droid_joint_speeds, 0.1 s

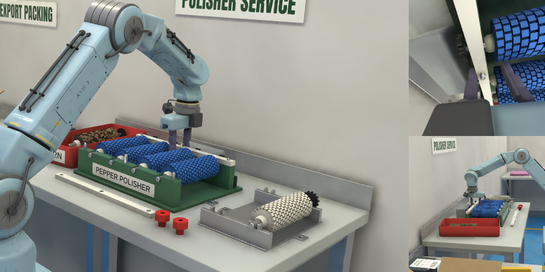R joints -1 36 10 81 -27 74 81, 632 71 73, 1 0 -100, -100 0 -1, 41. Torso joints 428. Camera -361 -811 404, 75 62 -22, 65 -76 7

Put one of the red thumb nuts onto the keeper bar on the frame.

[-0.01, -0.04, -0.02, -0.15, -0.05, 0.23, -0.11, 0.44, 0.000]
